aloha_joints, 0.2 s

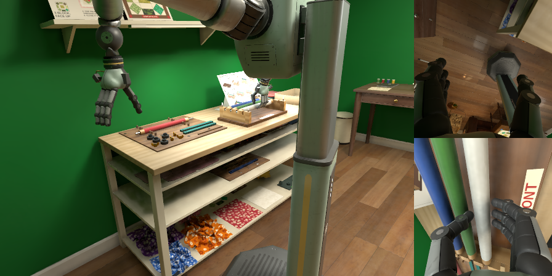R joints 40 90 -79 73 -33 9 -84, 397 -733 91, 31 -8 -95, -91 25 -33, 33, tips 0 -27 145, 23 24 147, 0 24 147, -23 24 146. L joints 130 66 -133 121 -78 10 -130, 427 367 294, 0 0 -100, 0 -100 0, 126, tips 0 76 145, 23 -74 147, 0 -74 147, -23 -74 147. Torso joints 854. Base. Camera -258 930 503, 51 -79 -34, -85 -53 -5
[2.271, 1.154, -2.316, 2.118, -1.359, 0.179, -2.261, 1.00, 0.000, 0.076, 0.145, 0.023, -0.074, 0.147, 0.000, -0.074, 0.147, -0.023, -0.074, 0.147, 0.701, 1.564, -1.376, 1.273, -0.579, 0.161, -1.474, 0.26, 0.000, -0.027, 0.145, 0.023, 0.024, 0.147, 0.000, 0.024, 0.147, -0.023, 0.024, 0.146, 0.854, 0.000, 0.000, 0.000]

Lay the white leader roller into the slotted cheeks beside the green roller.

[2.272, 1.155, -2.316, 2.118, -1.359, 0.179, -2.262, 1.00, 0.000, 0.076, 0.145, 0.023, -0.074, 0.147, 0.000, -0.074, 0.147, -0.023, -0.074, 0.147, 0.719, 1.633, -1.346, 1.353, -0.626, 0.152, -1.466, 0.28, 0.000, -0.027, 0.145, 0.023, 0.026, 0.147, 0.000, 0.026, 0.147, -0.023, 0.026, 0.146, 0.854, 0.000, 0.000, 0.000]
